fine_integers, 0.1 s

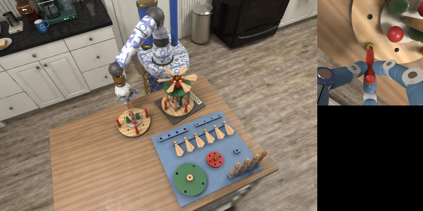R 366 -358 122, 1 0 -100, 30 -95 0, 8, tips 0 -13 146, 10 6 146, -10 6 146. Base. Camera 1164 -388 1033, -59 17 -79, 37 92 -8
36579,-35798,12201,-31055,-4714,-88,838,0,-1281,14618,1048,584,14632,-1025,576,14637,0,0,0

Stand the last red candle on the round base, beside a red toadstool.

36544,-35840,11456,-31097,-4760,-115,0,0,-356,14181,-118,-61,13977,139,-71,13978,-4,2,-2
